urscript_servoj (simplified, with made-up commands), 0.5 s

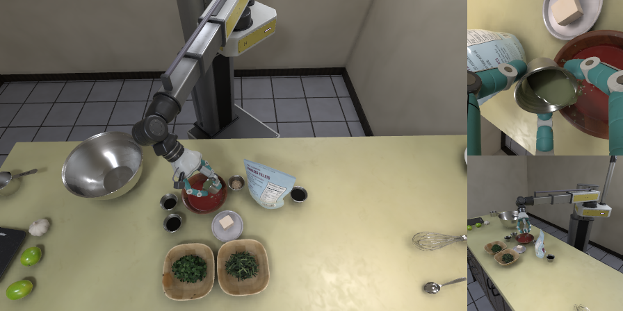R joints 62 179 155 39 -86 98, 559 -624 122, 58 24 -78, -74 -24 -63, 44, tips 0 -29 146, 26 15 146, -27 15 146. Torso joints 744. Camera 855 -802 787, -41 38 -83, 71 71 -2
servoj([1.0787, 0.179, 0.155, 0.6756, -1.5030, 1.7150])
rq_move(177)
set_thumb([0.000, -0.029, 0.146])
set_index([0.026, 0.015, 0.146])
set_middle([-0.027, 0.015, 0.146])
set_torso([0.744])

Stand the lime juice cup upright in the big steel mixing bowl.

servoj([1.1363, 0.153, 0.130, 0.9387, -1.3025, 1.8163])
rq_move(203)
set_thumb([0.000, -0.021, 0.143])
set_index([0.018, 0.010, 0.143])
set_middle([-0.018, 0.008, 0.142])
